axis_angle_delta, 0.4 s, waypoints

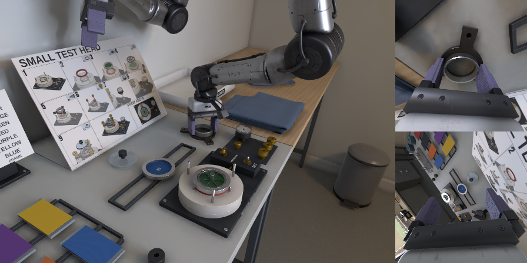R 375 42 314, 3 54 -84, 37 -79 -50, 94. L 71 -11 25, 0 0 -100, 97 23 0, 67. Base. Camera 204 797 464, -13 -87 -49, -99 11 6

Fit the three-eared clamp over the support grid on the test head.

right position: 0.0 0.0 0.1; rotation: -0.84 -0.54 -0.10 0.6
left position: 0.3 4.1 6.7; rotation: 0.00 0.00 -1.00 28.7; gripper: 5.5
base: 0.0 0.0 0.0
